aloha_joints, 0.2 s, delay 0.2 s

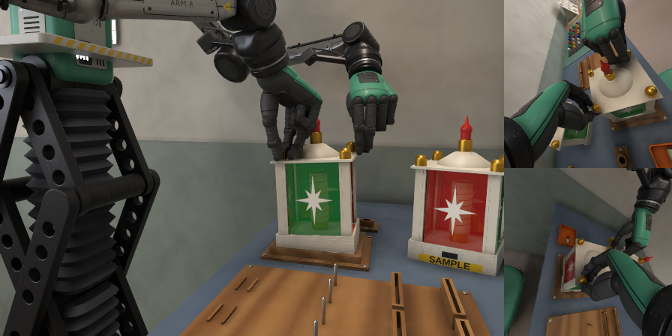R joints 29 31 -58 107 46 -60 -7, 369 24 972, -1 0 -100, 43 90 -1, 8, tips 15 34 124, 24 59 125, 6 55 123, -10 43 56, -22 42 51. L joints 32 33 -37 84 72 -70 -55, 482 133 976, 2 1 -100, -23 97 0, 2, tips 15 -42 122, 21 -66 124, 6 -53 123, -10 -43 56, -22 -42 51. Torso joints 450. Base. Camera 523 -604 1028, -31 94 -13, 95 31 0
[0.559, 0.575, -0.650, 1.463, 1.259, -1.219, -0.961, 0.02, 0.015, -0.042, 0.122, 0.021, -0.066, 0.124, 0.006, -0.053, 0.123, -0.010, -0.043, 0.056, -0.022, -0.042, 0.051, 0.512, 0.535, -1.015, 1.876, 0.797, -1.045, -0.117, 0.08, 0.015, 0.034, 0.124, 0.024, 0.059, 0.125, 0.006, 0.055, 0.123, -0.010, 0.043, 0.056, -0.022, 0.042, 0.051, 0.450, 0.000, 0.000, 0.000]

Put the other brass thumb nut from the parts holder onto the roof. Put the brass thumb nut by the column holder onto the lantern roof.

[0.888, 0.342, -0.851, 0.931, 1.417, -1.710, -1.904, 0.00, 0.015, -0.051, 0.119, 0.023, -0.061, 0.123, 0.006, -0.053, 0.123, -0.010, -0.043, 0.056, -0.021, -0.042, 0.051, 0.263, 0.302, -0.956, 1.964, -0.073, -1.412, 0.837, 0.00, 0.016, 0.049, 0.119, 0.022, 0.051, 0.123, 0.006, 0.053, 0.122, -0.010, 0.043, 0.056, -0.021, 0.042, 0.051, 0.450, 0.000, 0.000, -0.001]
